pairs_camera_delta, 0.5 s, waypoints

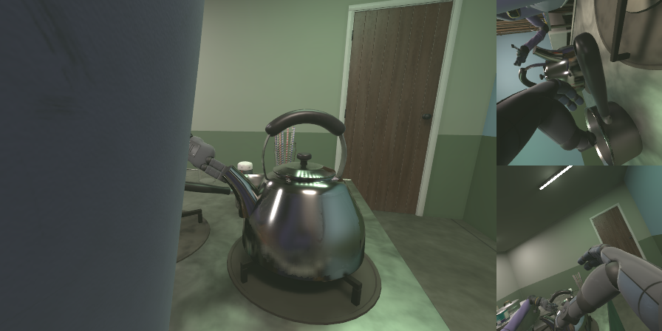R 262 -109 -6, -76 8 65, 51 -55 66, 83, tips 17 -11 104, 26 92 107, 7 92 107. L -61 22 561, 72 45 53, -50 -20 85, 51, tips 17 -7 105, 26 -74 107, 7 -74 107. Camera 247, 0 -98 -22

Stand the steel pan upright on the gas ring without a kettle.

R: position x=+0 y=+0 z=-1 rotation rx=+0.1 ry=+0.0 rz=+0.0 | L: position x=-2 y=+33 z=-1 rotation rx=-0.1 ry=+1.3 rz=+0.3 grip=-12 thumb thumb_x=+0 thumb_y=-5 thumb_z=+0 index index_x=+0 index_y=+6 index_z=+0 middle middle_x=+0 middle_y=+6 middle_z=+0
